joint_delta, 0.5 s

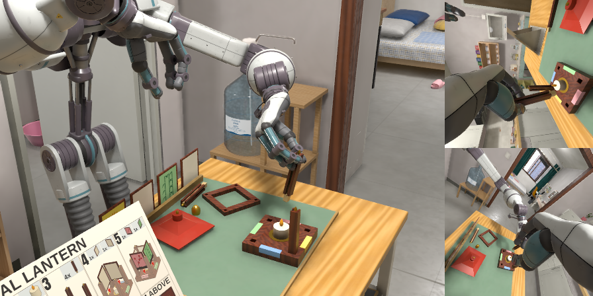R joints 94 62 -60 93 121 -82 -54, 652 -305 425, 16 13 -98, 6 99 14, 26, tips 22 35 153, 33 81 154, 9 81 155. L joints 73 31 -66 95 53 -35 -43, 828 -61 214, 80 -11 -59, 3 99 -14, 11, tips 22 -41 153, 34 -73 154, 9 -73 154. Torso joints 559. Base. Camera 1347 -1025 734, -55 72 -41, 80 60 -1

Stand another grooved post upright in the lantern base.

R541498460453396461650500t500500500i500500500 L442422518446211437607489t504466486i497516493m498517492 B500500500
